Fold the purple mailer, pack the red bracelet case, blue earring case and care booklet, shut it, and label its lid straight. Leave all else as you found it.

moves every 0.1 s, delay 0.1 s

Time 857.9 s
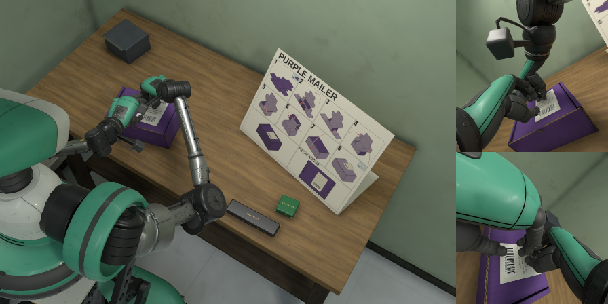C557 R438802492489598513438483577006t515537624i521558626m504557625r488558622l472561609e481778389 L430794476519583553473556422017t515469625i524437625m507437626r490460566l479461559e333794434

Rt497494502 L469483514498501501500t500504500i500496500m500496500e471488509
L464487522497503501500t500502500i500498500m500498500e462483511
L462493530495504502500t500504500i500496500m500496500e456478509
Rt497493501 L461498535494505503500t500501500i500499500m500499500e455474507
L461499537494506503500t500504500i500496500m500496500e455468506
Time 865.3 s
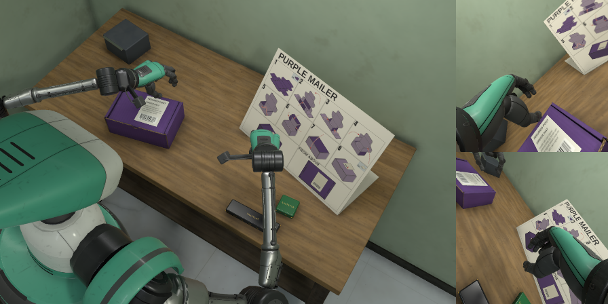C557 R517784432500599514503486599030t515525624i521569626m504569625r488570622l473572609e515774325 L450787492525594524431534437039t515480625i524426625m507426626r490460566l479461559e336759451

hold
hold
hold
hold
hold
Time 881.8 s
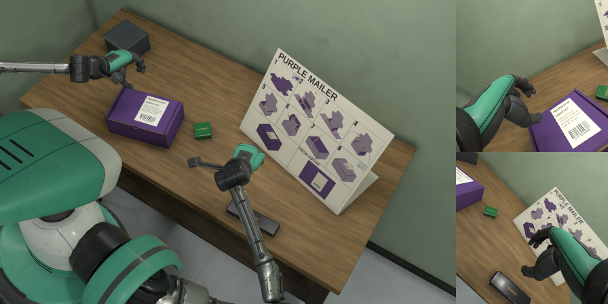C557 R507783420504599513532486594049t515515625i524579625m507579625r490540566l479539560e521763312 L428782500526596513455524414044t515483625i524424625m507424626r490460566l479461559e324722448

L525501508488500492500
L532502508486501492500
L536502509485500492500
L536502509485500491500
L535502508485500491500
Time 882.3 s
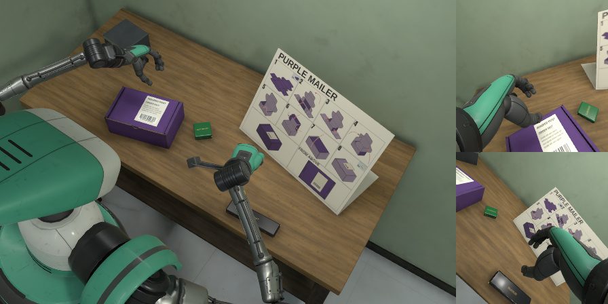C557 R506783419504599513532486594049t515515625i524579625m507579625r490540566l479539560e521763312 L443782503539592490458508410044t515483625i524424625m507424626r490460566l479461559e337758452

L533502509485499491500
L533502509485499491500
L534502509485499491500
L535503509484499491500
L536505509485499491500
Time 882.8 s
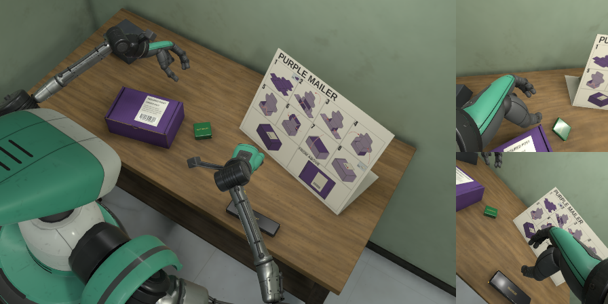C557 R506783419504599513532486594049t515515625i524579625m507579625r490540566l479539560e521763312 L462783507553577465458488410044t515483625i524424625m507424626r490460566l479461559e358768456

L538508506486499491500
L539511502488499493500
L538515498491499495500
L535519495495499496500
L531521492498499498500
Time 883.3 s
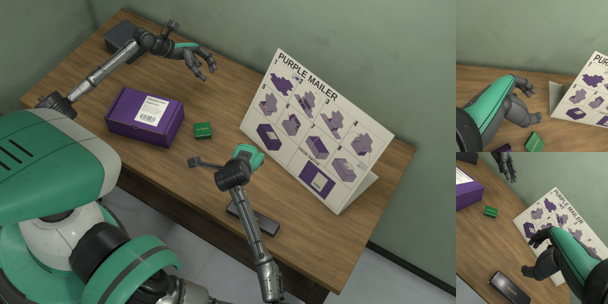C557 R506783419504599513532486594049t515515625i524579625m507579625r490540566l479539560e521763312 L483787508562559448455472415044t515483625i524424625m507424626r490460566l479461559e380770456

L529522490
L529522489500499500500
L529522489
L529522489
L523518490
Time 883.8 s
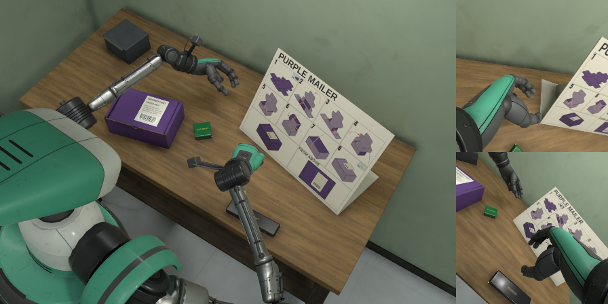C557 R506783419504599513532486594049t515515625i524579625m507579625r490540566l479539560e521763312 L499799503564556447455471416044t515483625i524424625m507424626r490460566l479461559e393772452

L512509495
hold
hold
hold
hold
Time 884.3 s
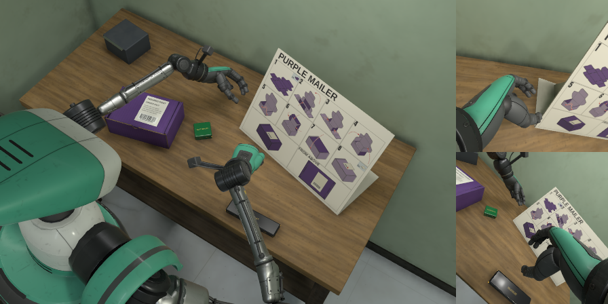C557 R506783419504599513532486594049t515515625i524579625m507579625r490540566l479539560e521763312 L505804501564556447455471415044t515483625i524424625m507424626r490460566l479461559e398771450

L506504491t500498500i500501500m500501500
L511508482t500497500i500502500m500502500
L514507479t501494499m499503499
L513504482t500497500i500502500
L513503484t500497500m500502500
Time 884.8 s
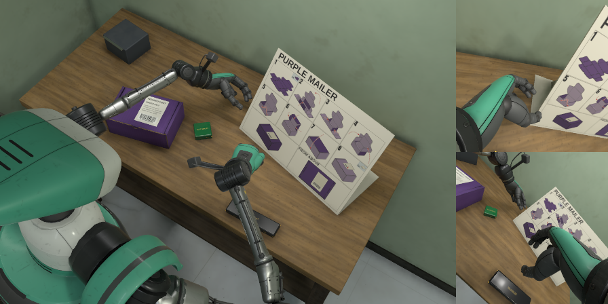C557 R506783419504599513532486594049t515515625i524579625m507579625r490540566l479539560e521763312 L509806495564556447455471415039t515480625i524426625m507426625r490460566l479461559e399774448

L512501486t500493499i499504500m500504500r500499498l500499498
L511499488t500499500i500501500m501500500r500499500l500500501
L510499489t500494499i500504499m500503499r500500499l500499500
L506499493t500503500i500501500m500500501r500500501l500500501
Lm500500501
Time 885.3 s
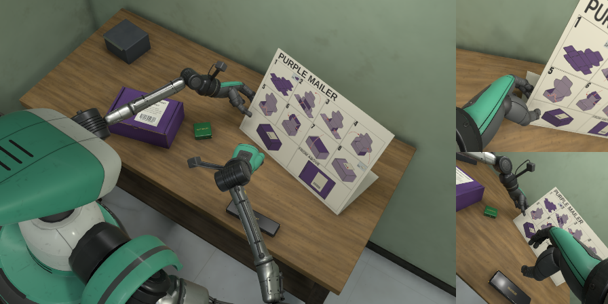C557 R506783419504599513532486594049t515515625i524579625m507579625r490540566l479539560e521763312 L515807488564556447455471415030t515474624i524429625m507429625r490459565l479461559e402775446

hold
Lt500499500i500502500m500503499
L500500500t500497500i500501500
Lt501492499i500503500m500505499r500500498l500500498
Lt500501500i501500500m500500501r500501500l500500501
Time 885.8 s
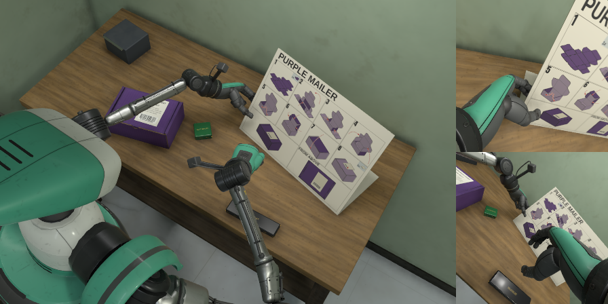C557 R506783419504599513532486594049t515515625i524579625m507579625r490540566l479539560e521763312 L516807487564556447455471415028t515474624i523431625m506432625r490459566l479461559e402775446

Lt500496499i500503499m500502499r500500499l500500499
Lt499501501i500502500m500501500r500500501l500500501
Lt500499500i500501500
Lt500494499i499503500m500504500r500500499l500500499
Lt500499500i500500501m499500500r500500501l501500500
Lt500494499i500503499m500502499r500500499l501500499
Lt500502501i501501500m500501500r500500501l500500501
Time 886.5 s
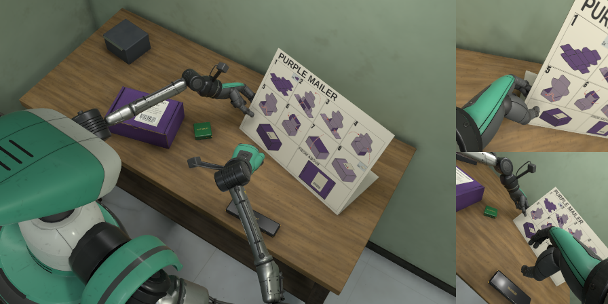C557 R506783419504599513532486594049t515515625i524579625m507579625r490540566l479539560e521763312 L516807487564556447455471415019t515469623i523434626m506435625r490460565l479461559e402775446

Lt500501500m500500501
Lt500496499i499503500m500502500r500500499l500500499
Lt500501500i499500500m500499500r500500501l501500500
Lt500495499i499502499m500503499r500500499l500500499
Lt500502501i501500500m500500501r500500501l500500501
Lt500498500i500501500m500501500
Lt501493498i500504499m500504498r500499498l500500498
Lt500501501i500500501m500502500r499500500l500500501
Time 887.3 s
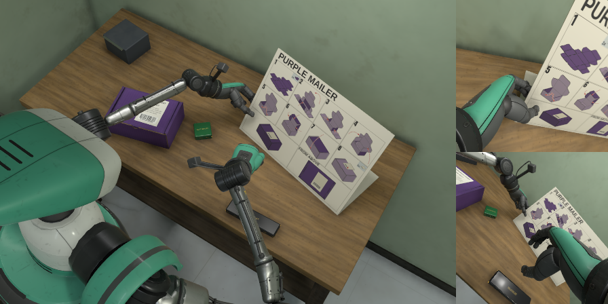C557 R506783419504599513532486594049t515515625i524579625m507579625r490540566l479539560e521763312 L516807487564556447455471415014t515467623i524438625m506437625r490460566l479461559e402775446

Lt500503501i500498501m500499501l500500501
Lt500498500i500501500m500501500r499500500l501500500
Lt500501500i500501500m500500501r500500501l501500500
Lt500495499i500504499m500503499r500500499l500500499
Lt499502501i500501500m500500501r500500501l500500501
Lt500498500i500501500m500501500r501500500l501500500
Lt501494498i500503499m500504498r500500498l501500498
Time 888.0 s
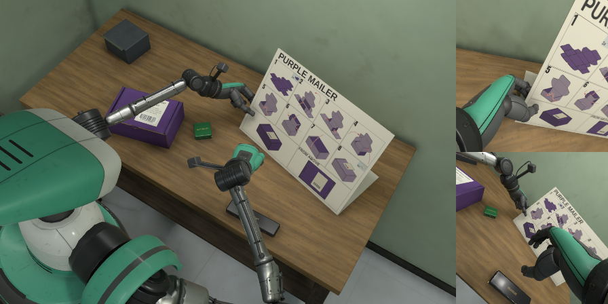C557 R506783419504599513532486594049t515515625i524579625m507579625r490540566l479539560e521763312 L516807487564556447455471415007t515463623i523441625m506441625r490460565l478461559e402775446

Lt501486495i499507498m500507497r500500497
Lt501487495i499507498m500507497r500500497l501500497
Lt501491497r500500497
Lr500500497l500500498
Lt501491497i499505498m499505498r500500497l500500498
Li499506498m499506498r500500497l500500498
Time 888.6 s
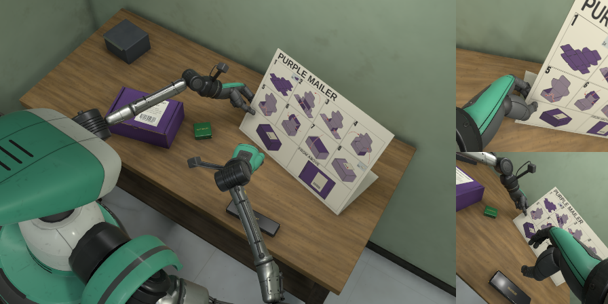C557 R506783419504599513532486594049t515515625i524579625m507579625r490540566l479539560e521763312 L516807487564556447455471415000t516458622i523444624m507444624r490460561l479461555e402775446

Lr500499497l500499498
Ll500499498
hold
Lt501490496m500506497r500499499l500499499
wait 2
L496499496500499500500r499499499l500499499
L491499493500497500500e484507502
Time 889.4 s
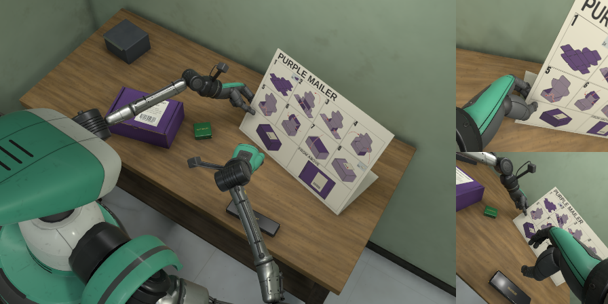C557 R506783419504599513532486594049t515515625i524579625m507579625r490540566l479539560e521763312 L516807487564556447455471415000t516458622i523444624m506444624r490458557l478459552e402775446

L489499492500497500500
L489499492500497500500
L490500491500497500500
L490499491500497500500
L490499492500497500500
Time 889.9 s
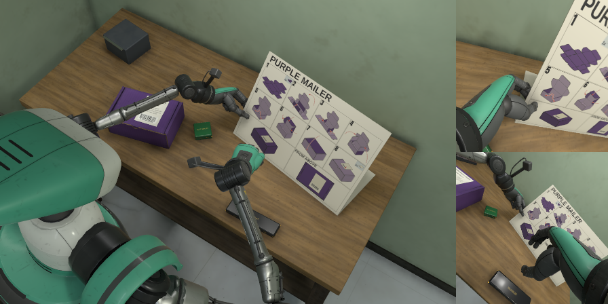C557 R506783419504599513532486594049t515515625i524579625m507579625r490540566l479539560e521763312 L511807483567557451461471413000t516458622i523444624m506444624r490458556l478458551e394779446

L490499492500497499500
L490499491500497499500
L491499492500497500500
L494499495
hold
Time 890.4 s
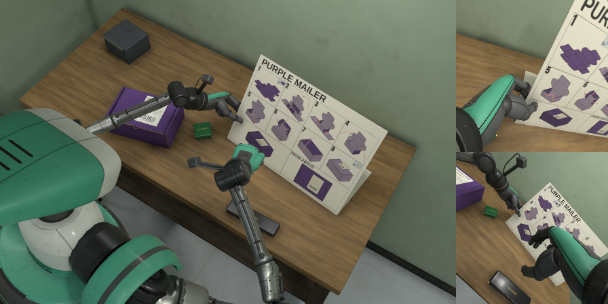C557 R506783419504599513532486594049t515515625i524579625m507579625r490540566l479539560e521763312 L506807479570556455466472410000t516458622i523444624m506444624r490458556l478458551e386784444

hold
hold
L497499498500499500500
L495499495
L496499496500499500500
L498500499
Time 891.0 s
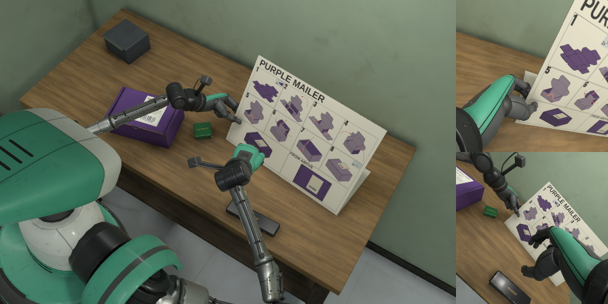C557 R507783419504599513532486594049t515515625i524579625m507579625r490540566l479539560e521763312 L505807478570556456466471410000t516458622i523444624m506444624r490458556l478458551e385785443

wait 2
Lt501493498i499504499m499505498r500499500
Lt500498499i500501499m500502499r500499500
Lt500501500i500499500m500499500r500501500
Lt500501500i500499500r500501500
Lt500502500i500498500m500498500
Lt500502500i500498500m500498500
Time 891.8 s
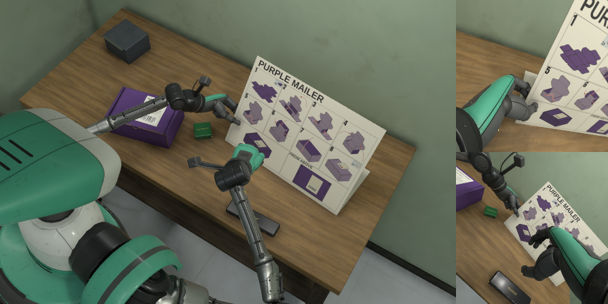C557 R506783419504599513532486594049t515515625i524579625m507579625r490540566l479539560e521763312 L504807477570556456467471410003t516460622i523442625m506443624r490458556l478458551e384785443

Lt500503500i500497500m500497500
Lt500504501m500497500r500501502l500501501
Lt500505501i500498500m500497500r500501506l501502505
Lt500505502i500498501m500498501r500501506l500501504
Lt500506501i500496501m500496501l501502504
Lt500506501m500496501r500500502l501502503
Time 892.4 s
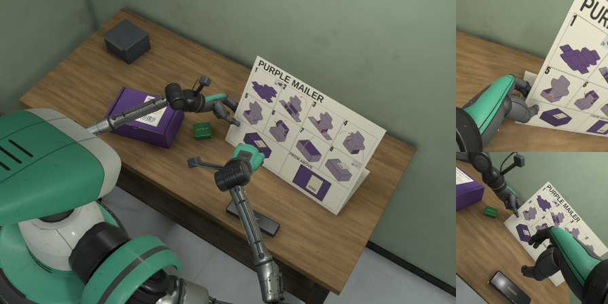C557 R506783419504599513532486594049t515515625i524579625m507579625r490540566l479539560e521763312 L504807477570556456467471410013t515466624i523438625m506438625r490459561l478460555e384785443

Li500497500m500497500r500500502l501501504
Lr500500502l500500502
Lt500502500i500498500m500499500r500500502
Lt500503500i500497500m500497500r500500502l500500501
hold
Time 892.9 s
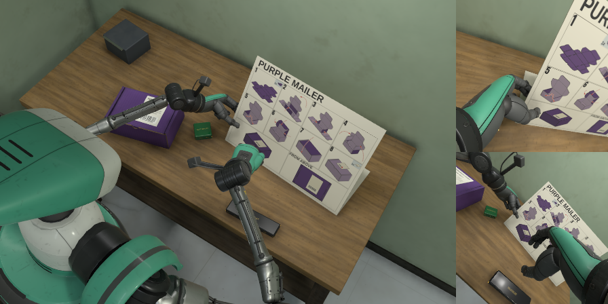C557 R506783419504599513532486594049t515515625i524579625m507579625r490540566l479539560e521763312 L504807477570556456467471410024t515473625i523434625m506434625r490460565l478461559e384785443

hold
Lt500502500i500498500m500498500
Lt500503500i500497500m500497500
hold
Lt500502500
L499499500t500502500i500499500m500499500
L493500505m500499500
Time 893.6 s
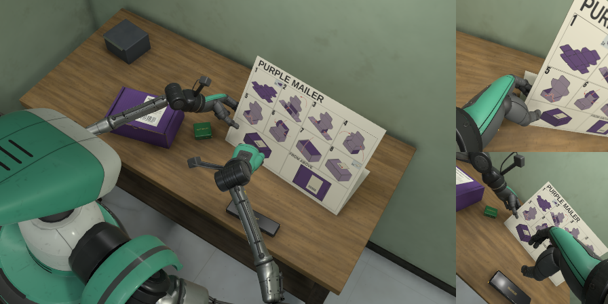C557 R506783419504599513532486594049t515515625i524579625m507579625r490540566l479539560e521763312 L504807477570556456467471410033t515477625i523429625m506429625r490460566l478461560e384785443

L486500511t500502500i500498500m500498500
L483500515
L482497515
L480488514t500501500
L478476513m500499500
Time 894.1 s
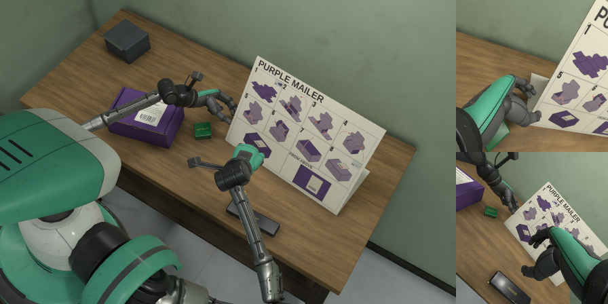C557 R506783419504599513532486594049t515515625i524579625m507579625r490540566l479539560e521763312 L498807483570556456467472410037t515479624i523427625m506427625r490460566l478461560e379784445

L478468512e482489512
L478464511t500501500i500499500e482487513
L477463510501501500500
L476463509503502500500
L473468508508505501500
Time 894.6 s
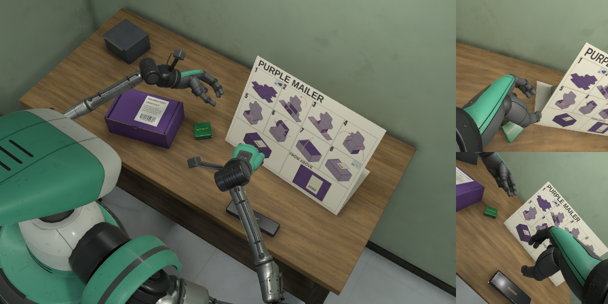C557 R506783419504599513532486594049t515515625i524579625m507579625r490540566l479539560e521763312 L486791489570557457467472410039t515480624i523426626m506426625r490460566l478461560e370779450

L471474508512508502500
L472481506514510503500
L474487504515510503500t500501500i500499500m500499500
L475490503516510502500
L476491503516510502500
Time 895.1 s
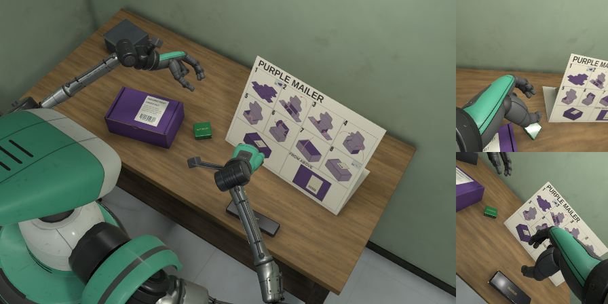C557 R506783419504599513532486594049t515515625i524579625m507579625r490540566l479539560e521763312 L471778493562568461455490411040t515481624i523426626m506426625r490460566l478461560e358772453

L477491503515510502500
L477492502515510503500
L476492502516509502500
L476491503516509502500
L476491503515510503500
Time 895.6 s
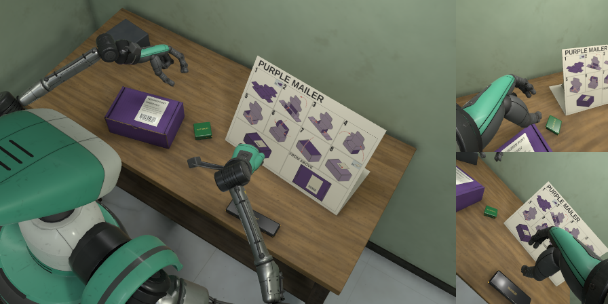C557 R506783419504599513532486594049t515515625i524579625m507579625r490540566l479539560e521763312 L458774495553581473440513421041t515481624i523425626m506425625r490460566l478461560e345765453

L476491502515510503500t500501500m500499500
L476492502515509502500
L476492502515509502500e474477492
L475492502515510503500
L476492502516510503500i500499500
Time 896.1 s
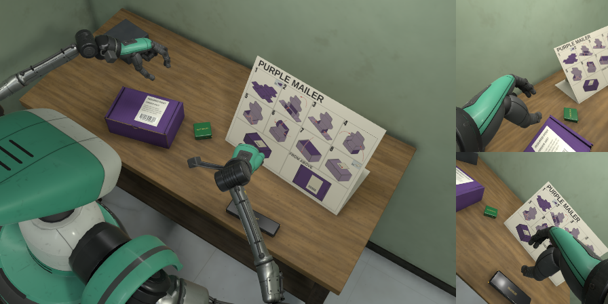C557 R506783419504599513532486594049t515515625i524579625m507579625r490540566l479539560e521763312 L445770497546588489427530439042t514482624i523425626m507424625r490460566l478461560e332755449

L476492502516510502500
L476492502515510502500
L476493502515509503500
L477494502514508503500
L485496501509505502500
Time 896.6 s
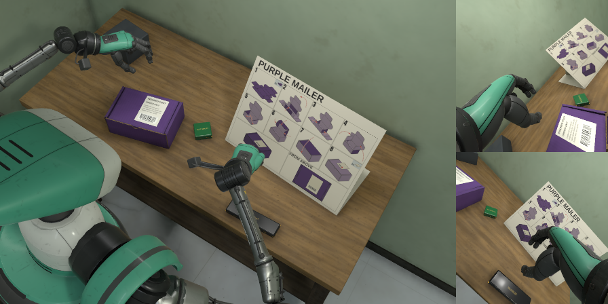C557 R506783419504599513532486594049t515515625i524579625m507579625r490540566l479539560e521763312 L432766498541591508416541465043t514482624i523424626m507424625r490460566l478461560e324755443

hold
L500500501500501501500
L500500501
hold
hold
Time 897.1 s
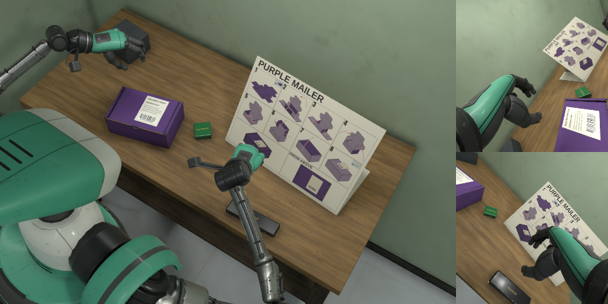C557 R506783419504599513532486594049t515515625i524579625m507579625r490540566l479539560e521763312 L428765499540591513414542472043t514482624i523424626m507424625r490460566l478461560e324758441

hold
hold
hold
hold
hold
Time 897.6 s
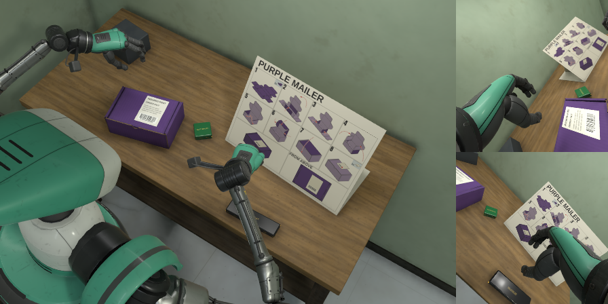C557 R506783419504599513532486594049t515515625i524579625m507579625r490540566l479539560e521763312 L428765499540591513414542472043t514482624i523424626m507424625r490460566l478461560e324758441

hold
hold
hold
hold
hold
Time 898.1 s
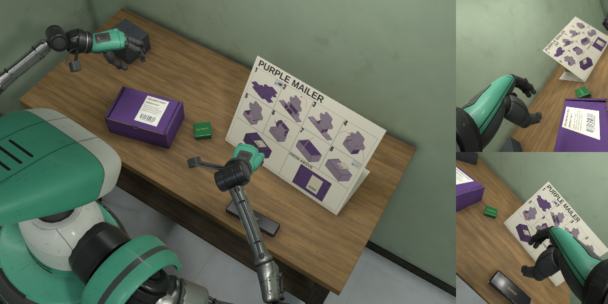C557 R506783419504599513532486594049t515515625i524579625m507579625r490540566l479539560e521763312 L428765499540591513414542472043t514482624i523424626m507424625r490460566l478461560e324758441

done
